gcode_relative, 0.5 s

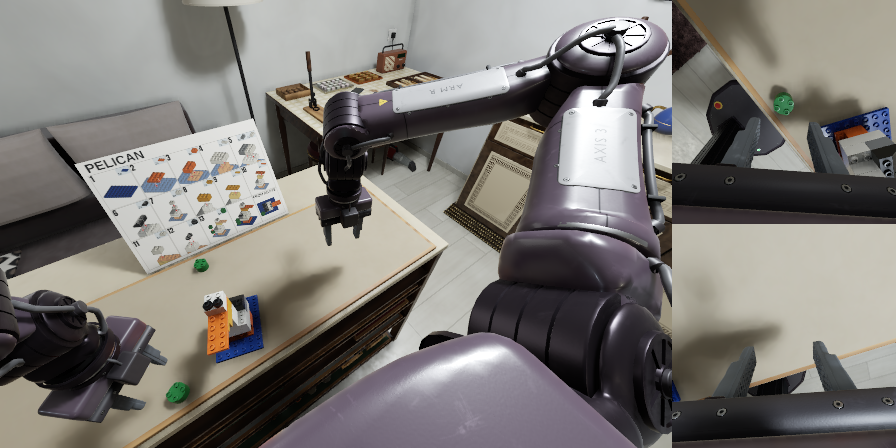R 427 -272 130, 0 0 -100, -27 -96 0, 59. L 359 156 124, 0 0 -100, 77 -64 0, 49. Base. Camera 120 -45 581, 56 -38 -73, -56 -83 0

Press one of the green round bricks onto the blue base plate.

T1 G91 G1 X0.5 Y-0.3 Z-0.3
T2 G91 G1 X-0.1 Y2.0 Z-61.0 A-0.1 B0.0 C-0.3 S49.0
